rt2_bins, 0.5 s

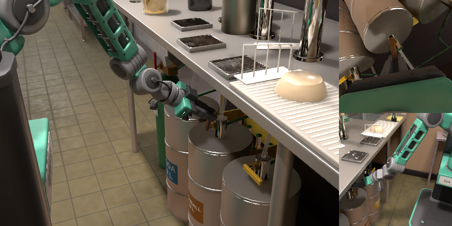R 332 -581 605, 11 -81 -58, 93 -11 34, 17. Camera -680 -205 1174, 86 -20 -46, -24 -97 -3

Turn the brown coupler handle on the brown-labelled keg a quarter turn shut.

0 114 127 119 131 69 87 255
